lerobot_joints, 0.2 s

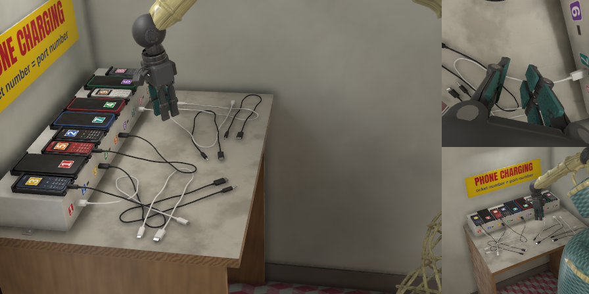R joints 127 35 12 84 -42 -55 -17, 795 -478 76, -9 -1 -100, 44 -90 -3, 30. Torso joints 637. Base. Camera 825 929 802, -11 -85 -52, -99 15 -4
{"j1.pos": 127.3, "j2.pos": 34.7, "j3.pos": 12.4, "j4.pos": 84.4, "j5.pos": -41.9, "j6.pos": -54.9, "j7.pos": -17.1, "grip.pos": 27, "t1.pos": 636.9, "forward.pos": 0.0, "left.pos": 0.0, "turn_left.pos": 0.0}

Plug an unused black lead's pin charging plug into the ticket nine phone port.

{"j1.pos": 128.0, "j2.pos": 35.9, "j3.pos": 15.1, "j4.pos": 88.4, "j5.pos": -47.5, "j6.pos": -54.6, "j7.pos": -28.3, "grip.pos": 27, "t1.pos": 636.6, "forward.pos": 0.0, "left.pos": 0.0, "turn_left.pos": 0.0}
